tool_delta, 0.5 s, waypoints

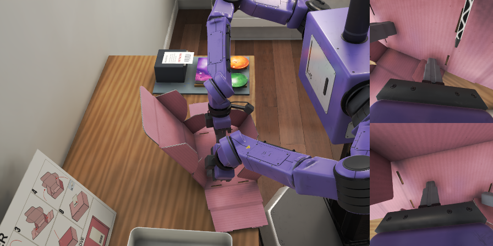R 48 965 931, 1 100 -9, 13 -9 -99, 0. L 14 948 793, -29 88 38, 1 40 -92, 0. Base. Camera 980, -5 68 73, 100 7 0

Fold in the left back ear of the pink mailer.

R500499505500500500501 L494488505500502499500 B500500500
